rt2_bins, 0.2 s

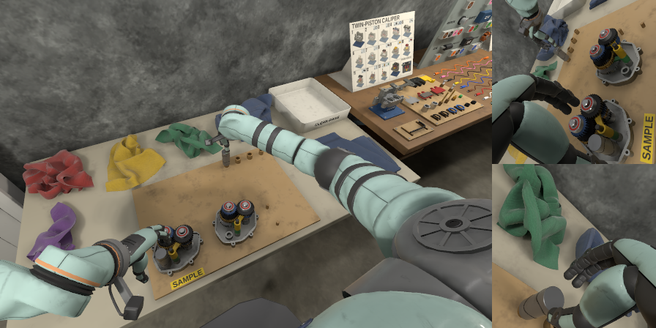R 624 -274 109, 0 0 -100, 98 -22 0, 34, tips 13 16 104, 20 63 105, 6 63 105. L 318 27 201, 0 -1 -100, -70 71 0, 65, tips 13 0 105, 20 -78 106, 6 -78 106. Base. Camera 78 -40 689, 57 -33 -75, -49 -87 1

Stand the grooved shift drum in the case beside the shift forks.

0 128 129 118 128 128 130 171 128 132 128 128 124 128 128 124 127 128 128 128 128 128 128 48 128 128 128 128 128 128 128 128 128 128 128 128
